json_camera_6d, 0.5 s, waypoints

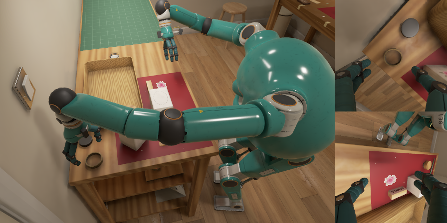R 13 -271 1101, 16 94 31, 29 25 -92, 101, tips 0 -60 146, 12 59 147, -12 59 147. L -280 131 762, 0 68 73, 55 -61 57, 89, tips 0 54 146, 12 -52 147, -12 -52 147. Base. Camera 1542, 0 -68 -74
{"right": {"position": [0.013, -0.271, 1.101], "rotation": [0.943, -0.235, 0.235, 0.293, 0.254, -0.922], "gripper": 0.101, "thumb": [0.000, -0.060, 0.146], "index": [0.012, 0.059, 0.147], "middle": [-0.012, 0.059, 0.147]}, "left": {"position": [-0.280, 0.131, 0.762], "rotation": [-0.837, -0.399, 0.375, 0.548, -0.610, 0.572], "gripper": 0.089, "thumb": [0.000, 0.054, 0.146], "index": [0.012, -0.052, 0.147], "middle": [-0.012, -0.052, 0.147]}, "base": [0.000, 0.000, 0.000]}

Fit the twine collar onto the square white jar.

{"right": {"position": [-0.019, -0.178, 1.005], "rotation": [0.649, -0.478, 0.592, 0.707, 0.091, -0.701], "gripper": 0.102, "thumb": [0.000, -0.060, 0.146], "index": [0.012, 0.059, 0.147], "middle": [-0.012, 0.059, 0.147]}, "left": {"position": [-0.280, 0.132, 0.762], "rotation": [-0.837, -0.399, 0.375, 0.548, -0.611, 0.572], "gripper": 0.089, "thumb": [0.000, 0.054, 0.146], "index": [0.012, -0.053, 0.147], "middle": [-0.012, -0.053, 0.147]}, "base": [0.000, 0.000, 0.000]}
